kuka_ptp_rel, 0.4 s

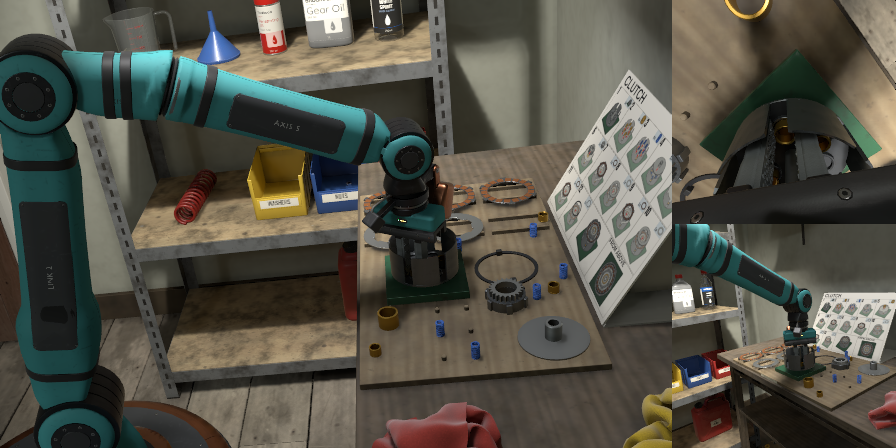R joints 3 5 111 0 64 -49, 674 -27 59, 0 0 -100, -72 69 1, 18. Camera 402 -1146 793, 12 87 -48, 97 -20 -13

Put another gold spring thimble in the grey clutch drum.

PTP_REL {A1 -0.09, A2 -0.55, A3 -1.04, A4 -0.03, A5 1.63, A6 0.11}
GRIP(33.0)
